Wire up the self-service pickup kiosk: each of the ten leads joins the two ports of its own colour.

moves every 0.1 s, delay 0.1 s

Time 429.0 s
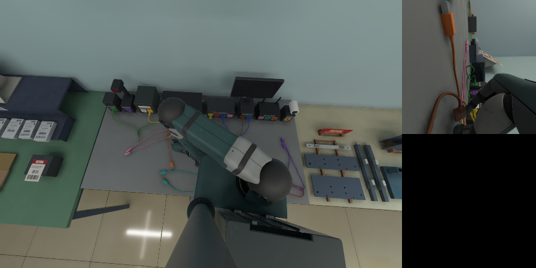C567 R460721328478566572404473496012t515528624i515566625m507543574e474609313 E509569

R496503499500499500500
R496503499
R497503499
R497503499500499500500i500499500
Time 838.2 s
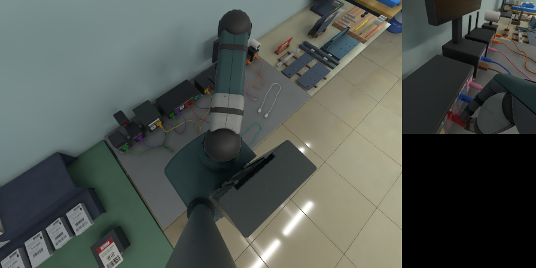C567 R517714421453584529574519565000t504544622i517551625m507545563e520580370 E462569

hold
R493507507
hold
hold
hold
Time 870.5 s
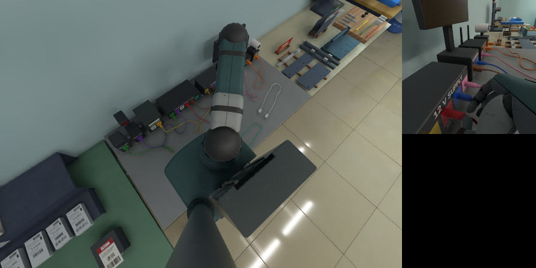C567 R519718418455574549577505563002t518534605i518559607m506543573e522592372 E462569

R499503501
hold
R499502500500500500500
R500501500t500502500i500498500
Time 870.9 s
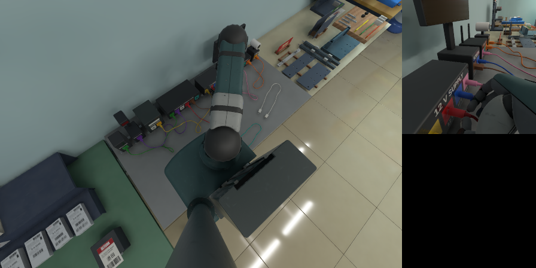C567 R519720419454574549577505563004t518533606i518561607m506543574e522593372 E462569

Rt500505500i500496500
Ri500496500
Ri501495500
Rt500497500i500498500
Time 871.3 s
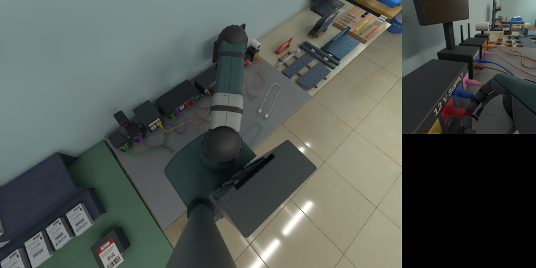C567 R519720419454574549577505563000t518536607i518557608m506543574e522594373 E462569

Rt500501498i500497498m500500499
Rt501507495i502492495m500500497
Rt502514492i503487492
Rm500500497
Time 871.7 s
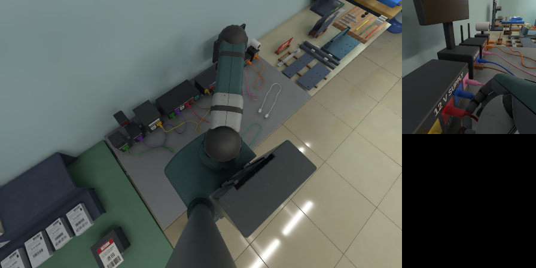C567 R519720419454574549577505563000t518535606i519556608m507543573e522594372 E462569

Rt501515492m500500497
Rm500500497
Rm500500497
Rm500500497
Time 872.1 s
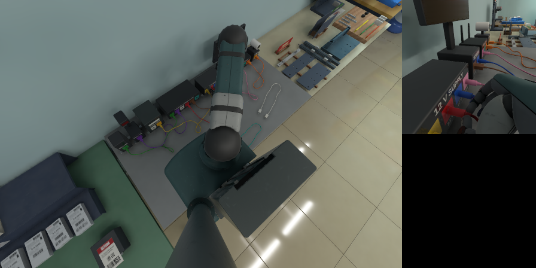C567 R519720419454574549577505563000t518536606i518556608m507544568e522593373 E462569

hold
Ri503486491m500500497
Rt502513493i503487492
Rt500506497i501494497m500500499
Rt500499500i500501500m500500502
Rt500497500i500503500
Rt500495501i499504500
Rt500498500i499505500m500500502
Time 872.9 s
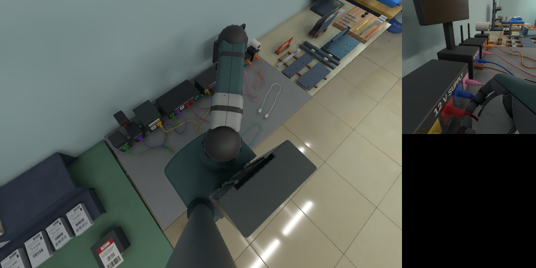C567 R519720419454574549577505563000t518535606i518557608m507544566e522593373 E462569

Rm500500504
R499499501m500500505
R498498501i500501500
R497498503500499500500i500501500
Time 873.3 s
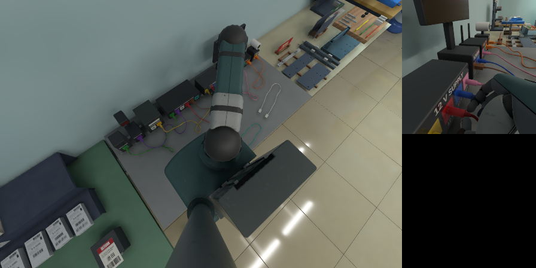C567 R519720419454574549577505564004t518533606i518561608m507543570e522593373 E462569

R495499505
R496499505500499500500m500500501
hold
hold
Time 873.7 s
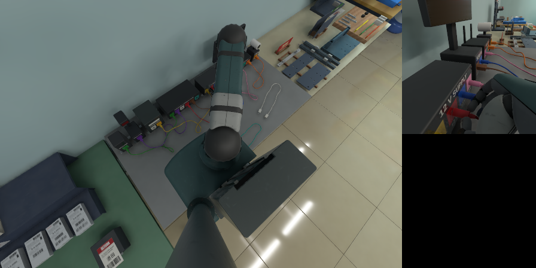C567 R517719420454574549576505564004t518533606i518561608m507543572e521593373 E462569

R498501502t500505500i500496500m499500502
hold
Ri500496500
Rt501501498i501497498
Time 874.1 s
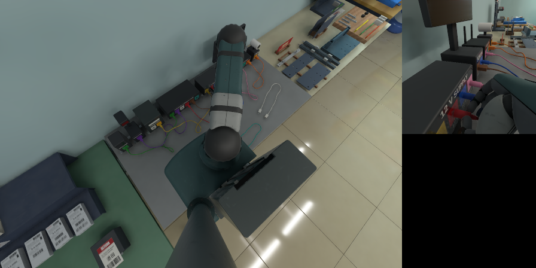C567 R517719420454574549576505564000t517535607i518558608m506543574e521593373 E462569

Rt501506496i501493496m500500497
Rt502511493i503488493
Rt502513493i503488493m500500497
Ri500487493m500500497
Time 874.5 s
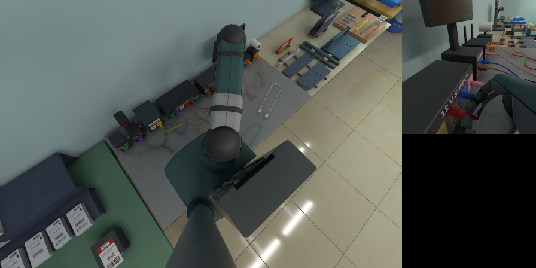C567 R517719420454574549576505565000t518536606i520558608m506543572e521593373 E462569

R499500500i495489494m500500497
Rt502513493i493491495m501500497
Rm501500497
Ri499487492m500500497
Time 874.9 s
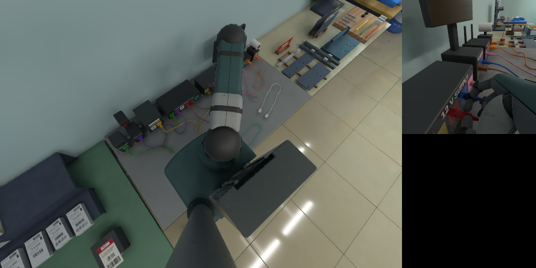C567 R517719421454574549576505565000t517536606i522557608m506543568e521593373 E462569

Rt502511493i502488492m500500497
Rt501508496i501492495m500500499
Rt499502499i495498499m500500501
Rt500498500i494502501m500500502
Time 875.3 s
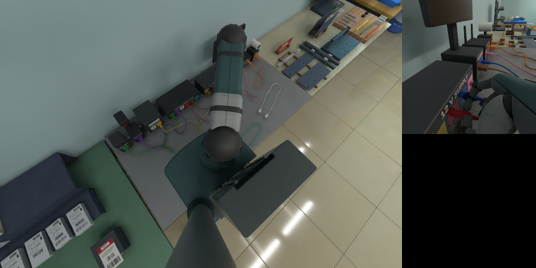C567 R517719421454574549576505564000t517536606i525557608m507543565e521593372 E462569

Rt500496500i497504500
hold
Rt500498500
hold
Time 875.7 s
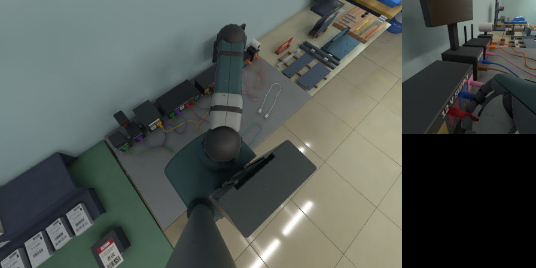C567 R517719420454574549576505565003t517533606i519559608m507543567e521593373 E462569

R500502500t500498501i499503501
Rt501503500i500496500m500500508
Ri500495500
R501502500t501503500
Rt500499500i500499499m500501501
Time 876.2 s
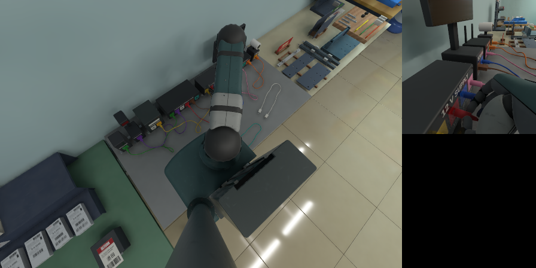C567 R517719420454574549576505565000t517535606i518558608m507543573e521593373 E462569

Rt501505497i501494496m500500498
Rt501511494i502489493m500500497
Rt502514493i503487492m500500497
Rm500500497
Rm500500497
Ri503487492m500500497
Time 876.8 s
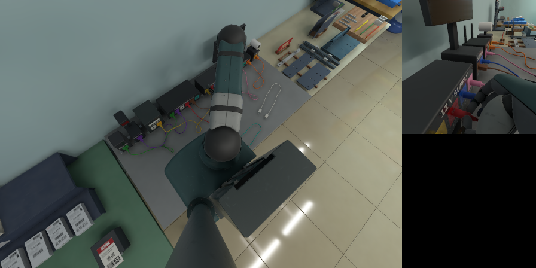C567 R517719420454574549576505565000t518535606i518557608m507543571e521593373 E462569

Rm500500497
hold
Rm500500497
Rt502517490i504484489m500500497
R499500501t502518489i504483488
Rt502519489m500501498
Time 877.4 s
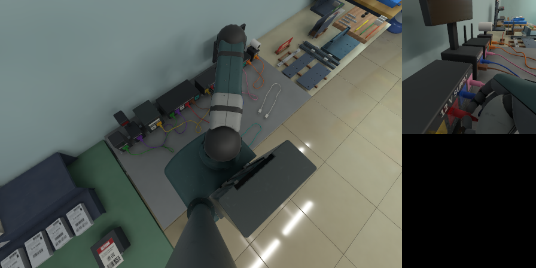C567 R517719420454574549576505565000t518535606i518557608m507544565e521593373 E462569

Ri504482488
R498500502t502517490i504484489
R497500504500499500500t502518489i504482488m500501499
R496500505
R496500506
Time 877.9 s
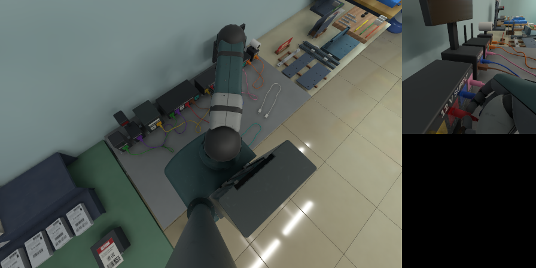C567 R516719421454574548576505565001t517535606i518557608m507545563e520593373 E462569

R495500506500499500500
R495500507
R495500507
R495501506500499500500
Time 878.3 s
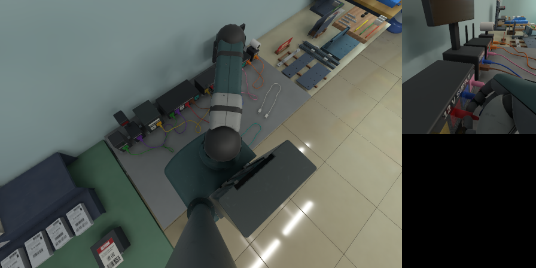C567 R516719422453574548576505565000t517536606i518557609m507545562e520593373 E462569

hold
hold
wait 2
R499501501
R500501499500500500500t503514493i503486491
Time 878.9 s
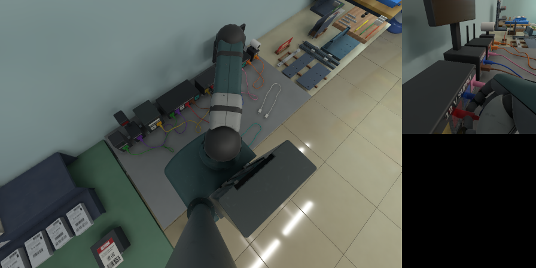C567 R516719422453574548576505565000t516536606i518557609m507545562e520593373 E462569

Rt501505498i501495498
Rt500499500i500501500
R498500500t499496501i499504500
R499499500t499496500
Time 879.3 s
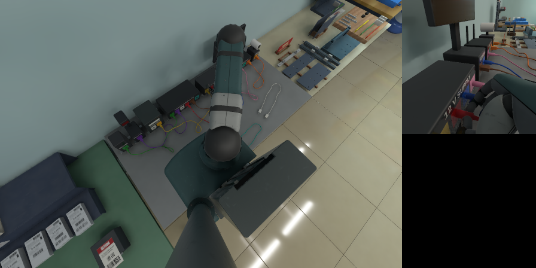C567 R517719421454574548576505565001t517535606i519556609m507545562e520593373 E462569

R500497498
R502495496500501500500
R504492495i500503500
R506490495500502500500t500500499i500503500m500499502
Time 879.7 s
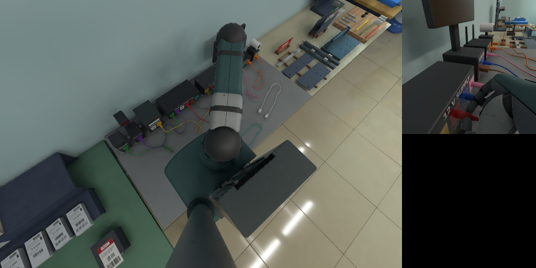C567 R516718421454574548576505565005t517532606i518559609m507545562e520592372 E462569

R508488492500502500500t501501500i500501499m500499505
R509486490500502500500m500499506
R509486489500503500500m500500506
R509487490m499500506
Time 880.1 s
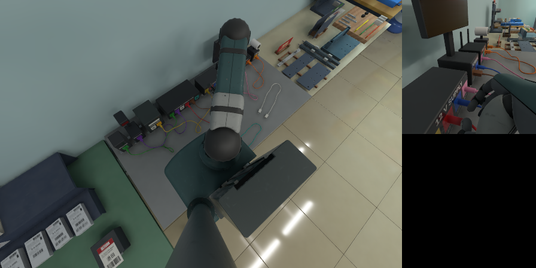C567 R520713417455574549578505563006t517532606i518562608m507544567e523587371 E462569

R508489491500502500500m499500505
R507491493500502500500m500500502
R504495496m500500502
hold
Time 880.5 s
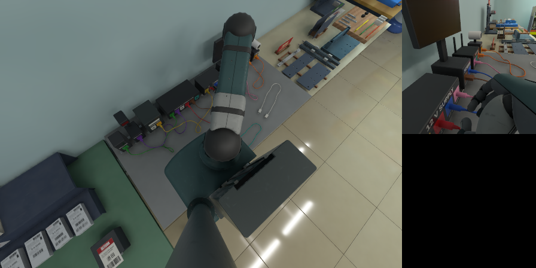C567 R523709414457574551580505560006t517532606i518562608m506544573e525582369 E462569

R500499500
hold
R501500501
R505502505500500499500
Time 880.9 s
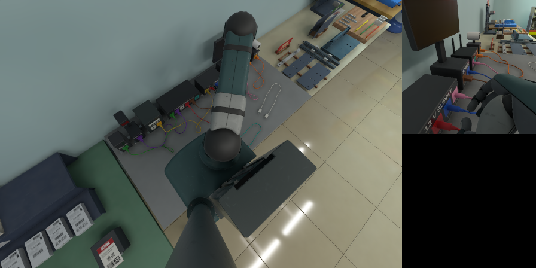C567 R524708413457574551580505560006t517532606i518562608m506544574e525581368 E462569

R510503509499500497500
R514504513499499496500
R514505514499499496500
R510508513499499497500
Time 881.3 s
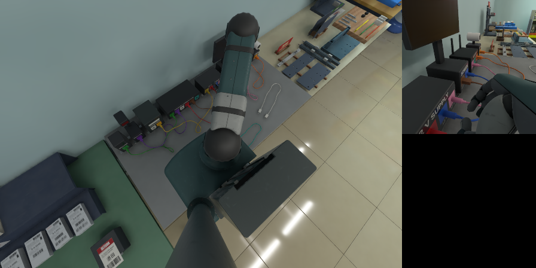C567 R528709418459576550580502561006t517532606i518562608m506544574e527582368 E462569

R505510511
R502507506500499499500
R501503502
R499505502
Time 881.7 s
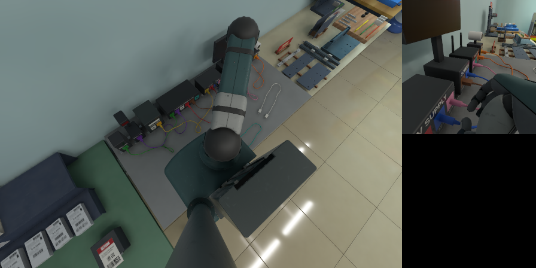C567 R530712421461578549579501561006t517532606i518562608m506544574e528585369 E462569

R496511505500499500500
R494514507
R494512507500498500500
R495510506
